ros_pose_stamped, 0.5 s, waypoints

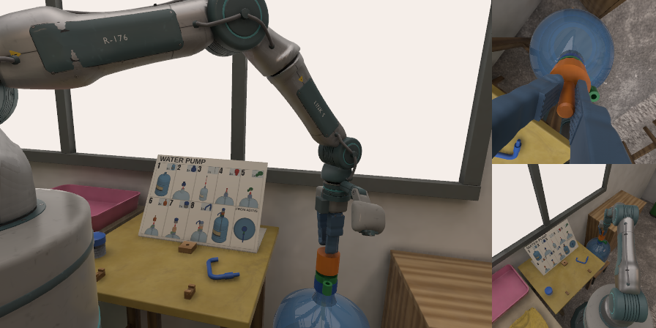R 557 -429 110, 1 0 -100, -78 -62 -1, 15. Base. Camera -159 -501 465, 90 39 -21, 41 -91 3
pose: {position: {x: 0.5565, y: -0.4289, z: 0.1101}, orientation: {x: -0.900, y: 0.436, z: -0.003, w: 0.002}}
gripper: {position: 0.0147}
base: {forward: 0.0000, left: 0.0000, turn_left: 0.000}

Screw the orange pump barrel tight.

pose: {position: {x: 0.5554, y: -0.4276, z: 0.1028}, orientation: {x: -0.892, y: 0.452, z: -0.006, w: 0.001}}
gripper: {position: 0.0082}
